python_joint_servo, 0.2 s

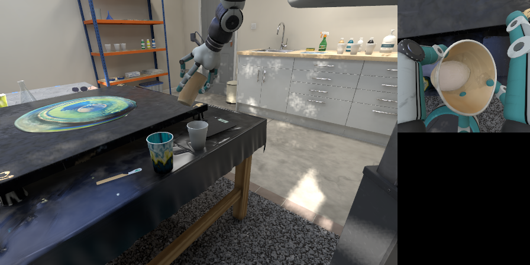R joints 79 54 97 92 21 29, 273 -625 274, 44 -38 -82, -85 13 -52, 80, tips 0 -48 146, 89 -29 145, 27 39 146, -28 39 146, -89 -29 145. Torso joints 890. Camera 271 168 433, -1 -90 -43, -100 2 -3
arm.servo_j([1.378, 0.950, 1.691, 1.598, 0.363, 0.505])
arm.gripper.move(0.080)
arm.move_thumb(0.000, -0.048, 0.146)
arm.move_index(0.089, -0.029, 0.145)
arm.move_middle(0.027, 0.039, 0.146)
arm.move_ring(-0.028, 0.039, 0.146)
arm.move_little(-0.089, -0.029, 0.145)
torso.move(0.890)

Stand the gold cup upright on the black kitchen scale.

arm.servo_j([1.410, 1.002, 1.612, 1.692, 0.370, 0.262])
arm.gripper.move(0.065)
arm.move_thumb(0.000, -0.023, 0.139)
arm.move_index(0.089, -0.029, 0.146)
arm.move_middle(0.014, 0.019, 0.140)
arm.move_ring(-0.014, 0.019, 0.139)
